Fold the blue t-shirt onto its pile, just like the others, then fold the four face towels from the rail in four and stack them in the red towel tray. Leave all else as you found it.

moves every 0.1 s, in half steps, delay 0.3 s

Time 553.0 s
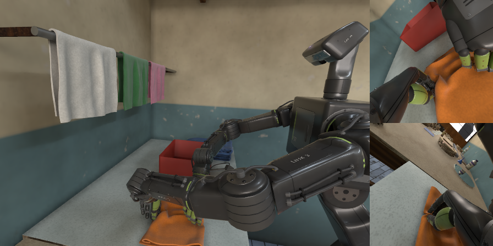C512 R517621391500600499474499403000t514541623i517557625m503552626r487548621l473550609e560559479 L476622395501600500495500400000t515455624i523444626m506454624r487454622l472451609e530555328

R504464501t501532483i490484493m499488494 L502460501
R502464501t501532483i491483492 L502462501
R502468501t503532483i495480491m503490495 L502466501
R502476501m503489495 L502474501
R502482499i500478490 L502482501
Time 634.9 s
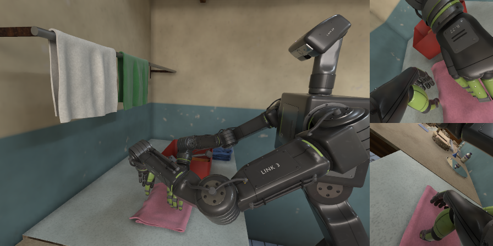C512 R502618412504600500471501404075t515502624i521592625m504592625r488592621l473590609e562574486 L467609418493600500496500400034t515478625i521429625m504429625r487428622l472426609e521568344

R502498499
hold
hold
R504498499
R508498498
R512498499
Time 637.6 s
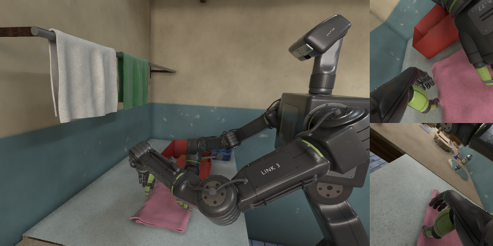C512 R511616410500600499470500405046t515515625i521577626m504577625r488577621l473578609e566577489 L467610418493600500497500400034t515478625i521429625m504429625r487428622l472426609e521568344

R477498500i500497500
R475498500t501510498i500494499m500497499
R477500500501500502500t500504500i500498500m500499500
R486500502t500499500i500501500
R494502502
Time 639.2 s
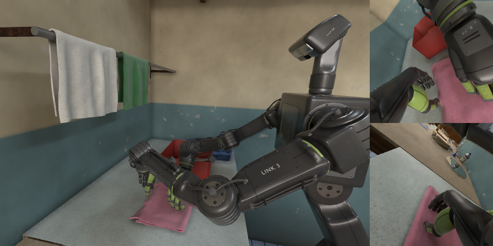C512 R503620410500600500469500405034t515522624i521571625m504572625r488572621l473574609e563576485 L467610418493600500497500400034t515478625i521429625m504429625r487428622l472426609e521568344

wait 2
R502500501
hold
R502502499
R502502499i500501500
R504502501
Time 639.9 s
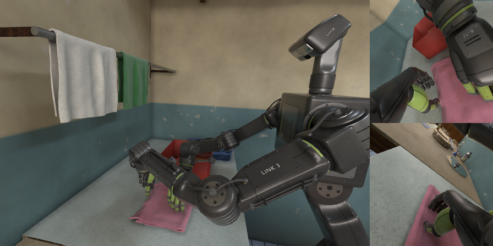C512 R503621410500600501469500405034t515522624i521571625m504572625r488572621l473574609e563577485 L467610418493600500497500400034t515478625i521429625m504429625r487428622l472426609e521568344

R504504501
hold
hold
R502504499
hold
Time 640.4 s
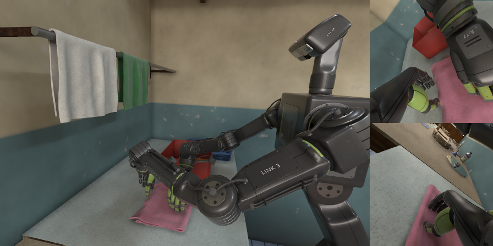C512 R503621410500600500469500405034t515522624i521571625m504571625r488572621l473574609e563577485 L467610418493600500497500400034t515478625i521429625m504429625r487428622l472426609e521568344

Rm500500501
Ri501501501
Rt500500501
hold
Ri500502500
Rt500507500i500494500m500495500r500496500l500496500
hold
Rt500508499i500494500m500494500r500496500l500496500
Rt500507499i500493499m500494499r500496500l500495500
Rt500507499i500493499m500494499r500496500l500495500
Ri500494500m500495500r500496500l500495500
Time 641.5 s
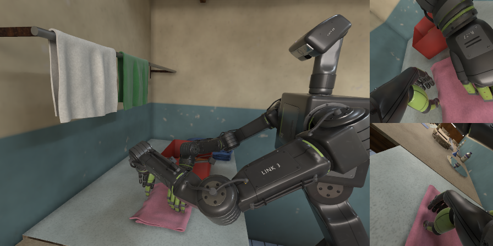C512 R503621410500600500469500405026t515526625i521566626m504567626r488568621l473571609e563577484 L467610418493600500497500400034t515478625i521429625m504429625r487428622l472426609e521568344

Rt500505500i500495500m500496500r500496500l500494500
Rt500506500i500494500m500496501r500496500l500495500
Rt500507499i500492499m500495500r500496500l500494500
Rt500503499i500492499m500494500r500496500l500494500
Ri499491499m500494499r500496500l500494500
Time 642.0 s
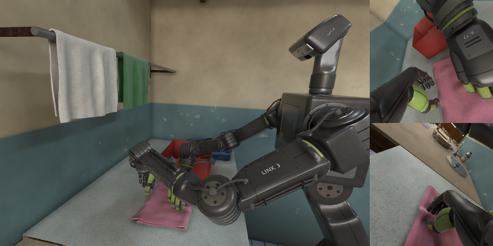C512 R503621410500600500469500405015t515530625i521560626m504561625r488562621l473563609e563577484 L467610418493600500497500400034t515478625i521429625m504429625r487428622l472426609e521568344

Ri499498499m500494499r500495500l500494500
Ri499499498m500494499r500495500l500494500
Rr500495500l500494500
R503504505i500500499m500494500r500495500
Rr500495500
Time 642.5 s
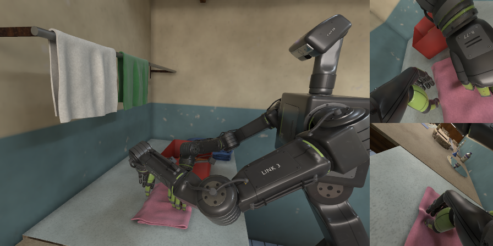C512 R503621409500600500469500405010t514529625i521554627m504554626r488555622l472554610e563577484 L467610418493600500497500400034t515478625i521429625m504429625r487428622l472426609e521568344

R503506503t502510498i500497499m500498499r500496500l500500499
R503506503t503524492i499489495m501495496r500497500
Rt505537484i499483492m501491494
Rt506539481i499482491m501489494
Rt506537482
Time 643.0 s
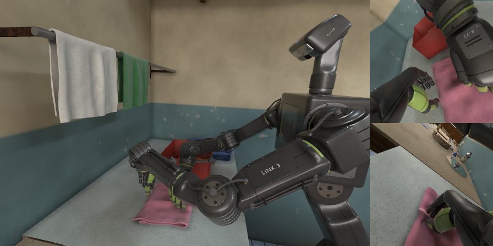C512 R503621410500600500470500405006t514531625i521554625m504550626r488549622l473549609e563577484 L467610418493600500497500400034t515478625i521429625m504429625r487428622l472426609e521568344

hold
Ri499482492
R502498499 L502496499
R504498501
R506496500t506537482
R506490500i500482492m499487494
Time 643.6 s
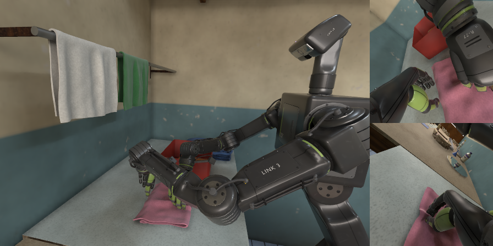C512 R503621410500600500469500405002t514535624i520553625m506552626r488548622l472549609e563577484 L467610418493600500497500400034t515478625i521429625m504429625r487428622l472426609e521568344

R508486500498502499500
R510486499i499481491
R512488497t505537482i497481491m501486493
R512490497t505538481
R514494496i497480491m502486493
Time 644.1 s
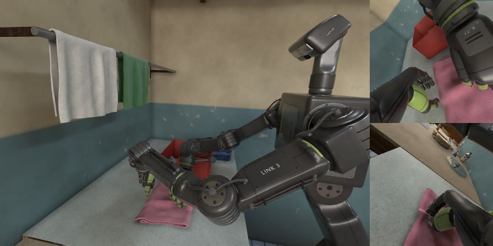C512 R504619410501600500469500405002t515535624i523552625m504552627r488548622l472549609e563577485 L467610418493600500497500400034t515478625i521429625m504429625r487428622l472426609e521568344

R515496496
R516496498
R518496497
R520496497t505539481m499485492
R519496495
